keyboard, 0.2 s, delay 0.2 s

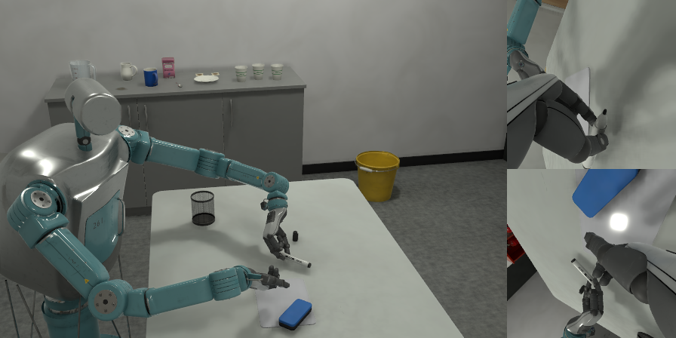R 46 848 1320, 48 -29 83, 16 96 25, 0, tips 64 95 80, 23 81 105, 5 84 111. L 85 952 1503, 46 84 -29, 53 0 85, 4, tips 16 -33 123, 16 -61 124, 7 -44 65. Camera 1724, 0 40 91, 100 1 0

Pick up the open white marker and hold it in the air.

L> a13 r27 s28 x4 index 0 1 0
